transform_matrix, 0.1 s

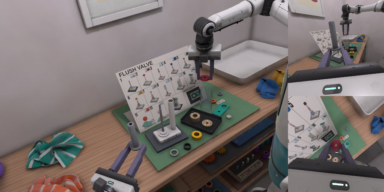R 445 -293 194, 7 -25 -97, -96 -27 0, 45. L 503 191 177, 15 -99 0, -99 -15 0, 39. Base. Camera 162 523 682, 53 -65 -55, -83 -54 -15
right matrix: 0.259 -0.964 0.066 0.445 -0.930 -0.267 -0.251 -0.293 0.259 0.004 -0.966 0.194; gripper: 0.045
left matrix: -0.001 -0.989 0.150 0.503 -0.002 -0.150 -0.989 0.191 1.000 -0.001 -0.002 0.177; gripper: 0.039
base: 0.000 0.000 0.000

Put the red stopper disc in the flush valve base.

right matrix: 0.266 -0.962 0.069 0.461 -0.929 -0.274 -0.249 -0.242 0.259 0.002 -0.966 0.208; gripper: 0.041
left matrix: -0.001 -0.989 0.150 0.503 -0.001 -0.150 -0.989 0.192 1.000 -0.001 -0.001 0.177; gripper: 0.029
